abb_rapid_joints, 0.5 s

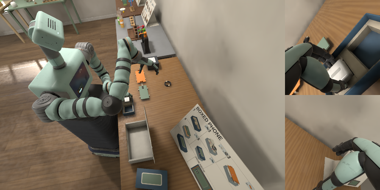R joints 97 20 -52 90 104 -134 127, 491 69 1155, 0 0 -100, 100 1 0, 81, tips 13 -10 103, 18 89 104, 3 90 105. L joints 5 17 -52 131 20 -131 106, 298 100 821, 0 7 -100, -97 -24 -2, 38, tips 12 -12 105, 17 -62 105, 4 -63 105. Torso joints 273. Base. Camera 569 -499 1692, -14 59 -79, 99 11 -9
T_ROB_R: MoveAbsJ [97.2,20.3,-52.5,89.5,103.5,-134.4,126.5], vmax, fine, tool0;
T_ROB_R: g_MoveTo 80.6;
T_ROB_R: Set_thumb [12.7,-10.4,103.3];
T_ROB_R: Set_index [17.8,89.0,104.3];
T_ROB_R: Set_middle [3.4,89.7,105.3];
T_ROB_L: MoveAbsJ [5.4,16.9,-51.9,130.7,20.0,-131.2,106.3], vmax, fine, tool0;
T_ROB_L: g_MoveTo 38.3;
T_ROB_L: Set_thumb [12.4,-11.5,104.6];
T_ROB_L: Set_index [17.4,-62.3,105.2];
T_ROB_L: Set_middle [4.1,-62.5,105.2];
Set_torso [272.6];
Set_base [0.0,0.0,0.0];

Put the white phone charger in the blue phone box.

T_ROB_R: MoveAbsJ [97.2,20.3,-52.5,89.6,103.5,-134.4,126.5], vmax, fine, tool0;
T_ROB_R: Set_thumb [12.6,-10.3,103.3];
T_ROB_R: Set_middle [3.4,89.6,105.3];
T_ROB_L: MoveAbsJ [4.4,12.6,-49.2,134.8,22.1,-138.1,103.7], vmax, fine, tool0;
T_ROB_L: g_MoveTo 49.2;
T_ROB_L: Set_thumb [12.4,-8.1,104.6];
T_ROB_L: Set_index [17.5,-69.3,105.2];
T_ROB_L: Set_middle [4.1,-69.5,105.2];
Set_base [0.1,0.0,0.0];
